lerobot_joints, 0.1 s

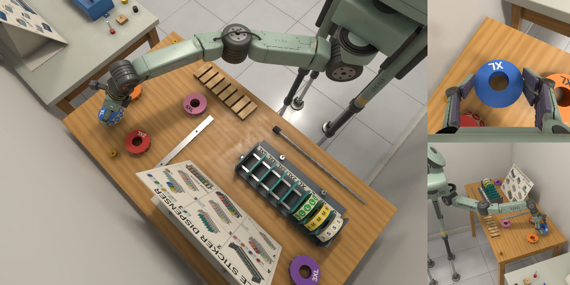R joints 57 96 -85 41 -104 69 45, 877 -504 58, 39 -35 -85, -83 -54 -16, 89. Torso joints 582. Base. Camera 900 89 904, -22 -26 -94, -70 72 -3
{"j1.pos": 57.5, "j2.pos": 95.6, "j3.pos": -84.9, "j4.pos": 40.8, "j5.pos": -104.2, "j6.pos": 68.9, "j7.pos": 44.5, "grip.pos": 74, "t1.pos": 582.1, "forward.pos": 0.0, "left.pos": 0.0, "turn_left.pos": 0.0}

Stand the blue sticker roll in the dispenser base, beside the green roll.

{"j1.pos": 56.8, "j2.pos": 96.1, "j3.pos": -80.9, "j4.pos": 37.5, "j5.pos": -97.1, "j6.pos": 79.2, "j7.pos": 51.7, "grip.pos": 67, "t1.pos": 582.1, "forward.pos": 0.0, "left.pos": -0.1, "turn_left.pos": 0.0}
